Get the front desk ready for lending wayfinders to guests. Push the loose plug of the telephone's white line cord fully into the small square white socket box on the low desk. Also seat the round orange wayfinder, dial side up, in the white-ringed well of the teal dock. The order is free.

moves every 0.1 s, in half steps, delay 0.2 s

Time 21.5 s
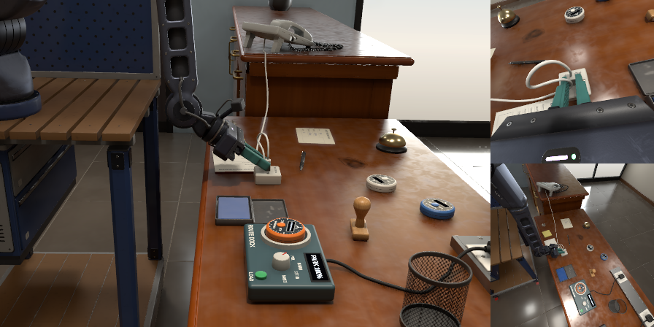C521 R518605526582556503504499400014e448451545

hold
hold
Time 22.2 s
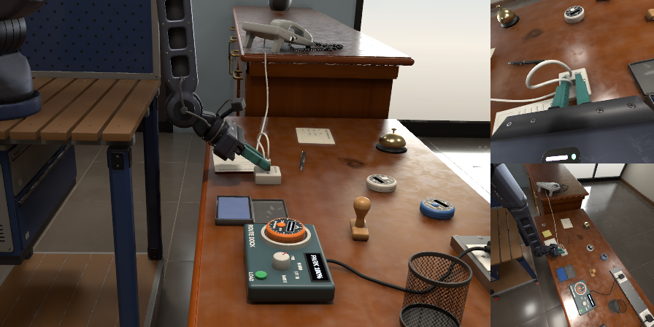C521 R518605526582557503504499400014e447450545

R500500500500500500500
hold
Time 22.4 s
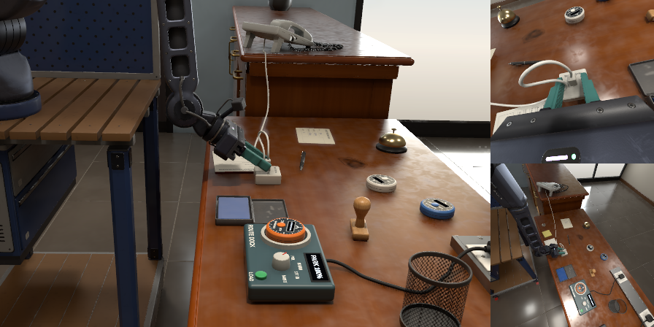C521 R519605526582557503504500400044e447450545

hold
R492492498500500500520
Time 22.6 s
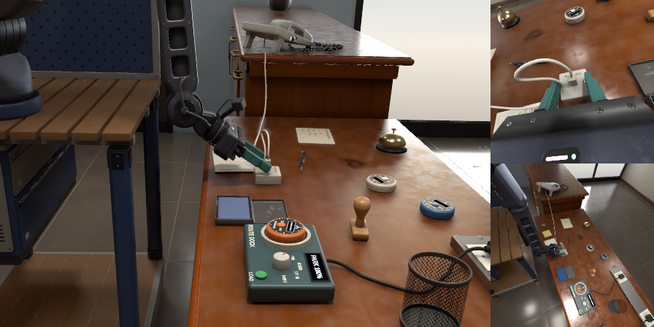C521 R519605526582557503504500400046e447450545

R478476499
R466452498500500504508
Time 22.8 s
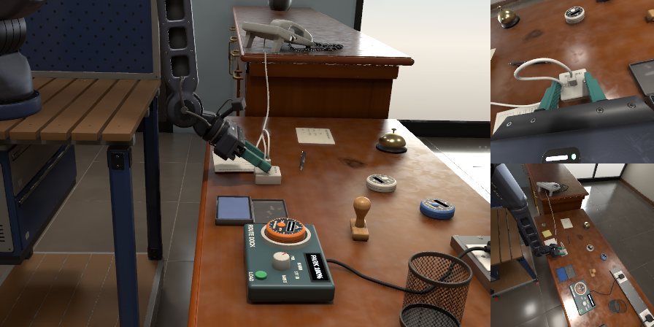C521 R519605526582557503504500400056e447450545

R461434498499500511500
R463418498500500520500e410410518
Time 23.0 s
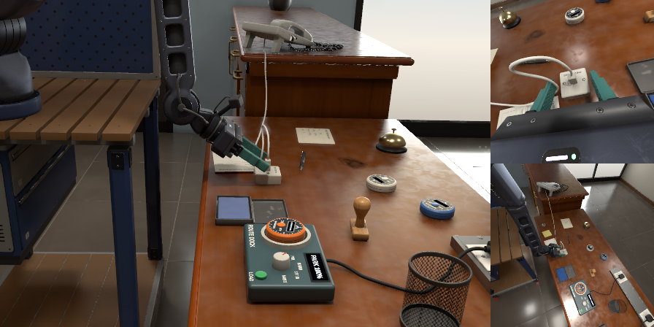C521 R516603526582557503504500400074e446449545

R465408499498500528500e389400521
R467404500499500530500e379402515
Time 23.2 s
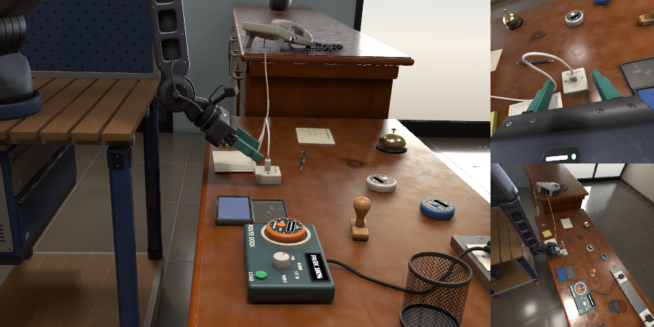C521 R513596526580560503504500400074e440442545

R470410499499500530500e379416499
R475424497499500526500e399436491
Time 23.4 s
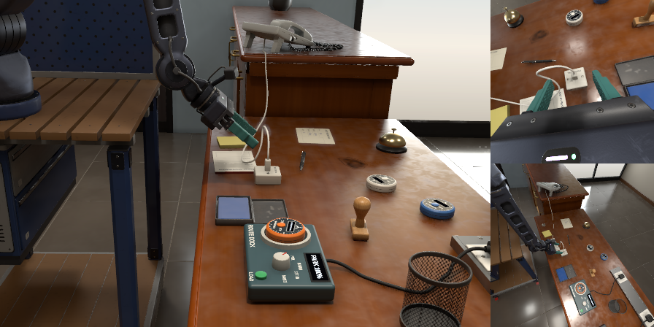C521 R509588526574567503504500400074e431433547

R482444496498500519500e424458487
R490466498499500513500e453476487
